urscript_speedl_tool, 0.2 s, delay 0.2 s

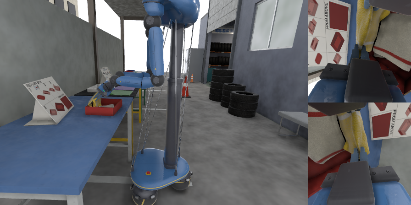R -442 301 1357, -71 70 -10, -69 -72 -10, 8. L -443 311 1244, -72 67 18, 69 72 10, 10. Base. Camera 1232, 1 26 97, 100 -3 0

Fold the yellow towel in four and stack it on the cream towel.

speedl(in_tool([0.001, -0.057, -0.014, 0.07, 0.05, 0.04]), a=5) # right
rq_move(243) # right
speedl(in_tool([0.005, 0.057, -0.022, -0.05, -0.03, 0.02]), a=5) # left
rq_move(241) # left
set_base([0.000, 0.000, 0.00])
